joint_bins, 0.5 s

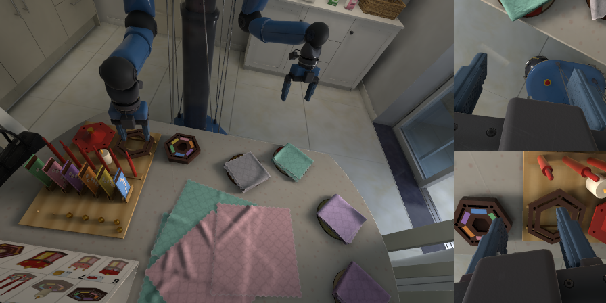R joints 5 10 94 0 -103 -3, 504 -252 202, 3 -1 -100, -4 -100 1, 58. L joints 29 -14 126 7 -99 -27, 365 340 242, 26 0 -97, 0 -100 0, 94. Torso joints 816. Base. Camera 965 -120 768, -55 22 -81, 16 98 15

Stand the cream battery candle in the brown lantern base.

167 99 126 127 191 135 157 128 129 127 128 128 128 255 128 128 128 128
